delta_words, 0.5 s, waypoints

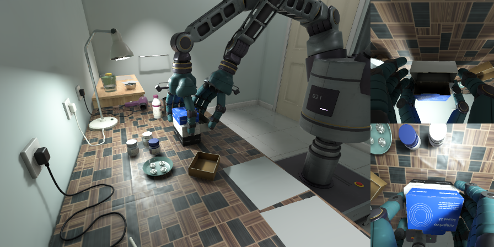R -25 365 808, -3 100 -1, -40 0 92, 145, tips 0 -91 231, 37 78 235, 0 82 234, -37 80 234. L 78 357 847, -45 88 -14, 32 1 -95, 154, tips 0 95 231, 37 -88 235, 0 -88 234, -37 -88 235. Camera 453, -2 42 91, 100 4 0

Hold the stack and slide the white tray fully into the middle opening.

R right 0 tipaway 0 close 16t500503500i500499500m500496500r500498500 L right 23 up 1 away 6 tipaway 0 close 1t500498501i500499500m500499500r500499500
